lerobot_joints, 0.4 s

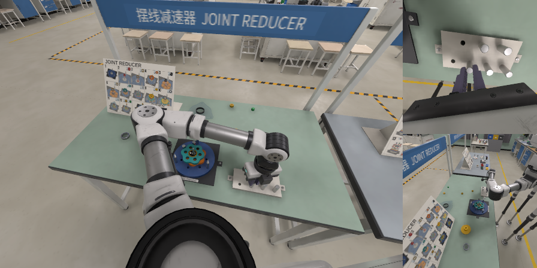R joints -20 89 95 135 95 87 64, 467 -248 859, 0 0 -100, 0 -100 0, 15. Torso joints 635. Base. Head -9 49. Camera 247 -12 1424, 65 -10 -75, -15 -99 0
{"j1.pos": -20.0, "j2.pos": 88.7, "j3.pos": 95.5, "j4.pos": 135.4, "j5.pos": 94.9, "j6.pos": 87.3, "j7.pos": 64.4, "grip.pos": 13, "t1.pos": 635.2, "forward.pos": 0.0, "left.pos": 0.0, "turn_left.pos": 0.0, "pan.pos": -8.5, "tilt.pos": 48.7}

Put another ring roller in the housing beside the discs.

{"j1.pos": -21.4, "j2.pos": 90.3, "j3.pos": 92.2, "j4.pos": 135.7, "j5.pos": 91.5, "j6.pos": 88.5, "j7.pos": 65.7, "grip.pos": 0, "t1.pos": 635.2, "forward.pos": 0.0, "left.pos": 0.0, "turn_left.pos": 0.0, "pan.pos": -8.6, "tilt.pos": 48.7}
